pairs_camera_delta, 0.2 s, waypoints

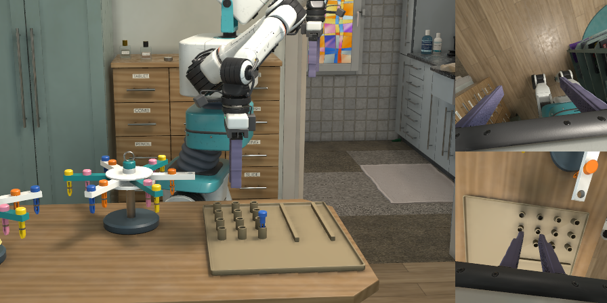R 18 68 1636, -1 97 26, -7 -26 96, 33. L 289 -272 2325, 0 97 25, -20 25 -95, 128. Base. Camera 620, 0 -97 -25

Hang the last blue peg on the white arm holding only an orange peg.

R: position x=+45 y=+25 z=-16 rotation rx=-0.7 ry=-0.5 rz=-0.6 | L: position x=+0 y=+0 z=+0 | base forward=+0 left=+0 turn_left=+0.0
